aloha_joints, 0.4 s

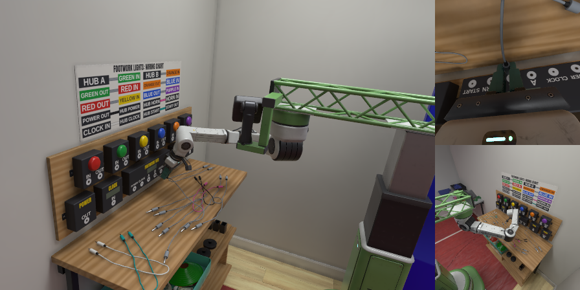R joints 57 75 -87 98 -121 74 -139, 894 -48 109, 45 1 -89, -1 100 0, 14. Torso joints 420. Base. Camera 210 1095 753, 32 -89 -33, -92 -37 9
[0.996, 1.318, -1.517, 1.710, -2.113, 1.295, -2.428, 0.14, 0.420, 0.000, 0.000, 0.000]

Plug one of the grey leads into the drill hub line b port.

[0.972, 1.321, -1.515, 1.672, -2.119, 1.279, -2.439, 0.00, 0.420, 0.000, 0.000, 0.000]
